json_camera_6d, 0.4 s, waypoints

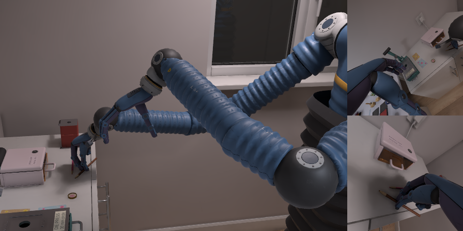R -340 193 1476, -4 92 39, -90 -20 39, 2, tips 14 29 144, 23 45 142, 7 47 142, -9 33 64. L -124 57 1124, -3 92 39, 98 -5 20, 116, tips 15 27 139, 23 -111 142, 6 -111 142, -11 -111 137. Camera 1579, 3 -92 -39
{"right": {"position": [-0.340, 0.193, 1.476], "rotation": [-0.441, 0.332, -0.834, -0.897, -0.202, 0.394], "gripper": 0.002, "thumb": [0.014, 0.029, 0.144], "index": [0.023, 0.045, 0.142], "middle": [0.007, 0.047, 0.142], "ring": [-0.009, 0.033, 0.064]}, "left": {"position": [-0.124, 0.057, 1.124], "rotation": [-0.201, -0.386, 0.900, 0.979, -0.050, 0.197], "gripper": 0.116, "thumb": [0.015, 0.027, 0.139], "index": [0.023, -0.111, 0.142], "middle": [0.006, -0.111, 0.142], "ring": [-0.011, -0.111, 0.137]}}

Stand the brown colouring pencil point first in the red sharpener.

{"right": {"position": [-0.333, 0.201, 1.459], "rotation": [-0.701, 0.258, -0.665, -0.713, -0.297, 0.635], "gripper": 0.000, "thumb": [0.015, 0.032, 0.144], "index": [0.024, 0.046, 0.142], "middle": [0.006, 0.044, 0.141], "ring": [-0.009, 0.033, 0.065]}, "left": {"position": [-0.124, 0.058, 1.124], "rotation": [-0.201, -0.387, 0.900, 0.979, -0.049, 0.197], "gripper": 0.116, "thumb": [0.015, 0.027, 0.139], "index": [0.023, -0.111, 0.142], "middle": [0.006, -0.111, 0.142], "ring": [-0.011, -0.111, 0.137]}}
